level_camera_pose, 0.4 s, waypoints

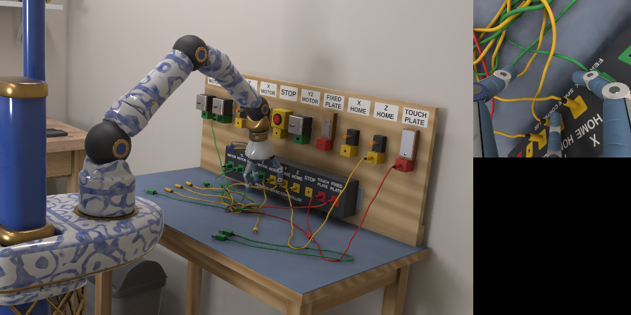R 117 509 1869, 14 98 15, 66 -21 72, 86, tips 0 -60 147, 37 19 148, -41 30 149. Base. Camera 582, 2 23 97, 100 -7 0
R529627717514598515566479572086t500500500i500500500m500500500 B500500500

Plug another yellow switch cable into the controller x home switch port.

R530627718514598515567479571073t500517499i499501495m504491497
